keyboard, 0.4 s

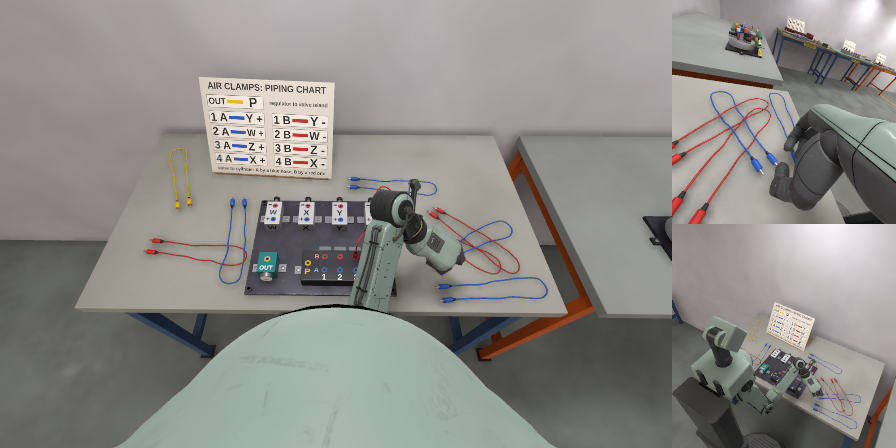R 261 706 378, 15 96 24, 85 0 -52, 12, tips 22 35 128, 23 78 130, 8 53 90, -13 49 79. Base. Head 0 56. Camera 782, 0 83 56, 100 0 0

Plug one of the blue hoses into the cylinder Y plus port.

> d2 f12 w1 k1 e2 j1
